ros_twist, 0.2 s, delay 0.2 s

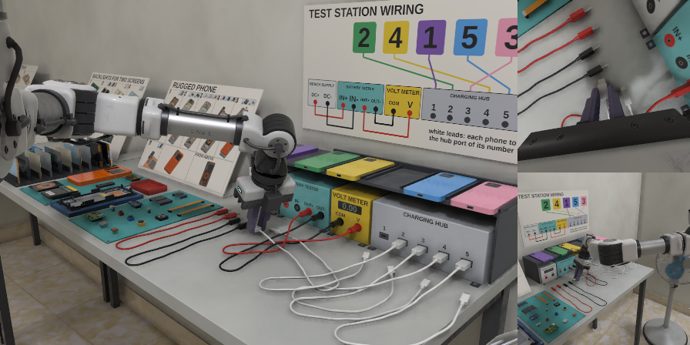R 821 -2 21, 22 33 -92, 83 -55 0, 15. Camera -11 -479 407, 84 47 -27, 49 -87 -1

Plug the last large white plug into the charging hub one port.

twist: {linear: {x: -0.034, y: -0.087, z: 0.065}, angular: {x: 0.00, y: 0.00, z: -0.20}}
gripper: {position: 0.000}
